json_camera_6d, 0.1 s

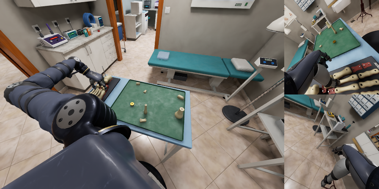R 570 390 60, 0 67 74, 87 -37 33, 96, tips 15 -12 123, 21 106 124, 4 106 125, -13 107 122, -28 104 102. L -310 -45 705, 4 70 71, -99 -6 12, 48, tips 15 -3 125, 15 -88 125, 6 -44 74, -10 -40 66, -22 -39 59. Base. Head 51 48. Camera 592, 0 -67 -74
{"right": {"position": [0.570, 0.390, 0.060], "rotation": [-0.493, -0.645, 0.584, 0.870, -0.365, 0.331], "gripper": 0.096, "thumb": [0.015, -0.012, 0.123], "index": [0.021, 0.106, 0.124], "middle": [0.004, 0.106, 0.125], "ring": [-0.013, 0.107, 0.122], "little": [-0.028, 0.104, 0.102]}, "left": {"position": [-0.310, -0.045, 0.705], "rotation": [-0.129, 0.711, -0.691, -0.991, -0.064, 0.119], "gripper": 0.048, "thumb": [0.015, -0.003, 0.125], "index": [0.015, -0.088, 0.125], "middle": [0.006, -0.044, 0.074], "ring": [-0.010, -0.040, 0.066], "little": [-0.022, -0.039, 0.059]}, "base": [0.000, 0.000, 0.000], "head": [0.884, 0.831]}

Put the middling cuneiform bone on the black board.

{"right": {"position": [0.570, 0.390, 0.060], "rotation": [-0.495, -0.645, 0.583, 0.869, -0.367, 0.332], "gripper": 0.096, "thumb": [0.015, -0.012, 0.123], "index": [0.021, 0.106, 0.124], "middle": [0.004, 0.106, 0.125], "ring": [-0.013, 0.107, 0.122], "little": [-0.028, 0.104, 0.102]}, "left": {"position": [-0.297, -0.049, 0.711], "rotation": [-0.125, 0.711, -0.692, -0.991, -0.061, 0.117], "gripper": 0.034, "thumb": [0.015, -0.015, 0.125], "index": [0.015, -0.076, 0.125], "middle": [0.006, -0.044, 0.074], "ring": [-0.010, -0.041, 0.066], "little": [-0.021, -0.039, 0.059]}, "base": [0.000, 0.000, 0.000], "head": [0.882, 0.831]}
